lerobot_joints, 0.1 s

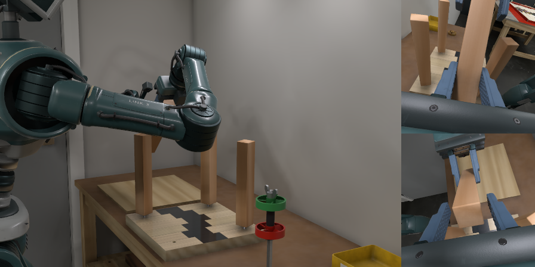R joints 74 22 -61 99 -87 73 -19, 439 69 317, -3 70 -71, 100 2 -1, 58. L joints 28 50 -25 101 -56 70 -68, 438 152 247, 2 -96 -28, -100 -2 1, 34. Torso joints 440. Base. Camera -153 -1319 549, 44 88 -20, 89 -45 0
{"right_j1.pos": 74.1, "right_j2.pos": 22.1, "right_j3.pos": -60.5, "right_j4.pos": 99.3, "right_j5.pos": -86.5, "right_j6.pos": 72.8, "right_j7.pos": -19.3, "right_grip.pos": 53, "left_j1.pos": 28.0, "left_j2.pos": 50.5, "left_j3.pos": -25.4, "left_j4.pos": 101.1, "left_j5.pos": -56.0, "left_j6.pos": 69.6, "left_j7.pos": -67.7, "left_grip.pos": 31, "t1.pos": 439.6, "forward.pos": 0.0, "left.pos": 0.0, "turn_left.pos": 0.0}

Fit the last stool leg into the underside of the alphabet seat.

{"right_j1.pos": 73.1, "right_j2.pos": 20.2, "right_j3.pos": -62.1, "right_j4.pos": 98.4, "right_j5.pos": -88.6, "right_j6.pos": 71.1, "right_j7.pos": -19.0, "right_grip.pos": 53, "left_j1.pos": 27.9, "left_j2.pos": 50.5, "left_j3.pos": -25.3, "left_j4.pos": 101.1, "left_j5.pos": -55.9, "left_j6.pos": 69.6, "left_j7.pos": -67.8, "left_grip.pos": 0, "t1.pos": 439.7, "forward.pos": -0.1, "left.pos": 0.0, "turn_left.pos": 0.0}
